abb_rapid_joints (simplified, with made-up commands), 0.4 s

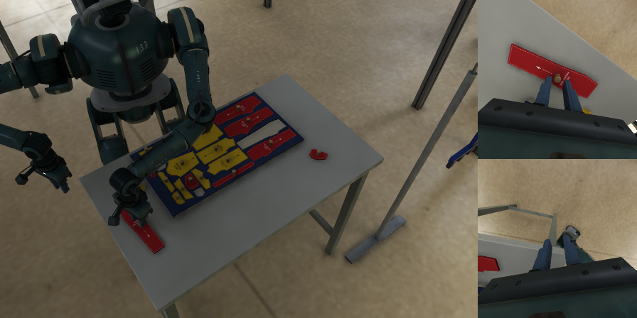R joints 108 77 -125 135 -99 75 -74, 306 -297 857, 0 0 -100, -75 -66 0, 24. L joints 76 -7 -83 57 73 -90 8, 499 -88 844, 0 0 -100, -83 -56 0, 24. Torso joints 355. Base. Camera 1199 -18 1998, -57 21 -80, 34 94 0
T_ROB_R: MoveAbsJ [108.1,77.4,-124.7,134.5,-99.4,75.5,-74.2], v10, fine, tool0;
T_ROB_R: g_MoveTo 23.5;
T_ROB_L: MoveAbsJ [76.1,-7.3,-82.9,56.8,73.4,-89.9,7.6], v10, fine, tool0;
T_ROB_L: g_MoveTo 23.5;
Set_torso [354.7];
Set_base [0.0,0.0,0.0];

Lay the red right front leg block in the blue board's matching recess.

T_ROB_L: MoveAbsJ [74.2,-7.5,-83.7,55.5,72.2,-88.1,6.8], v50, fine, tool0;
Set_base [0.0,0.1,0.0];
